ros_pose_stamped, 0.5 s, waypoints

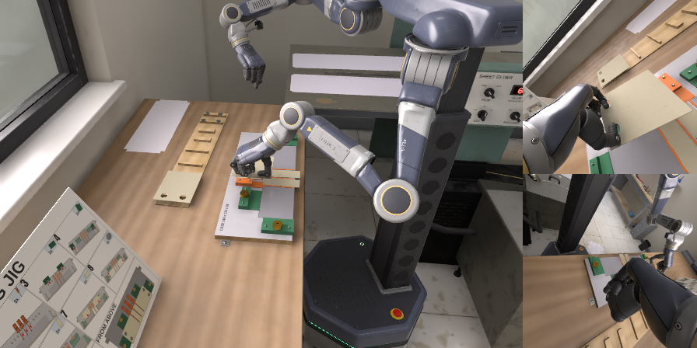R 391 -300 997, 0 0 -100, -50 87 0, 0, tips 21 44 81, 18 48 125, 6 44 75, -9 40 67, -23 39 60. L 465 108 914, 0 0 -100, -96 27 -1, 19, tips 17 -23 107, 17 -69 108, 6 -45 64, -10 -42 57, -22 -42 52. Base. Camera 589 978 1578, -14 -79 -60, -99 17 1
right_pose: {position: {x: 0.3906, y: -0.2999, z: 0.9971}, orientation: {x: -0.258, y: 0.966, z: 0.002, w: 0.002}}
right_gripper: {position: 0.0000}
right_thumb: {thumb_x: 0.0208, thumb_y: 0.0443, thumb_z: 0.0805}
right_index: {index_x: 0.0175, index_y: 0.0478, index_z: 0.1246}
right_middle: {middle_x: 0.0059, middle_y: 0.0436, middle_z: 0.0748}
right_ring: {ring_x: -0.0095, ring_y: 0.0397, ring_z: 0.0666}
right_little: {little_x: -0.0226, little_y: 0.0391, little_z: 0.0596}
left_pose: {position: {x: 0.4654, y: 0.1078, z: 0.9136}, orientation: {x: -0.605, y: 0.796, z: -0.003, w: 0.000}}
left_gripper: {position: 0.0188}
left_thumb: {thumb_x: 0.0168, thumb_y: -0.0233, thumb_z: 0.1067}
left_index: {index_x: 0.0169, index_y: -0.0692, index_z: 0.1081}
left_middle: {middle_x: 0.0063, middle_y: -0.0450, middle_z: 0.0637}
left_ring: {ring_x: -0.0101, ring_y: -0.0425, ring_z: 0.0571}
left_little: {little_x: -0.0220, little_y: -0.0416, little_z: 0.0517}
base: {forward: 0.0000, left: 0.0000, turn_left: 0.000}

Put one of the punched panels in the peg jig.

right_pose: {position: {x: 0.3904, y: -0.2995, z: 0.9975}, orientation: {x: -0.258, y: 0.966, z: 0.001, w: 0.002}}
right_thumb: {thumb_x: 0.0214, thumb_y: 0.0448, thumb_z: 0.0805}
right_index: {index_x: 0.0171, index_y: 0.0479, index_z: 0.1248}
right_middle: {middle_x: 0.0058, middle_y: 0.0435, middle_z: 0.0751}
right_ring: {ring_x: -0.0095, ring_y: 0.0397, ring_z: 0.0665}
right_little: {little_x: -0.0226, little_y: 0.0391, little_z: 0.0595}
left_pose: {position: {x: 0.4059, y: 0.1849, z: 0.8931}, orientation: {x: -0.608, y: 0.794, z: 0.000, w: -0.003}}
left_gripper: {position: 0.0037}
left_thumb: {thumb_x: 0.0169, thumb_y: -0.0323, thumb_z: 0.1037}
left_index: {index_x: 0.0182, index_y: -0.0594, index_z: 0.1041}
left_middle: {middle_x: 0.0063, middle_y: -0.0450, middle_z: 0.0632}
left_ring: {ring_x: -0.0101, ring_y: -0.0434, ring_z: 0.0562}
left_little: {little_x: -0.0220, little_y: -0.0416, little_z: 0.0507}
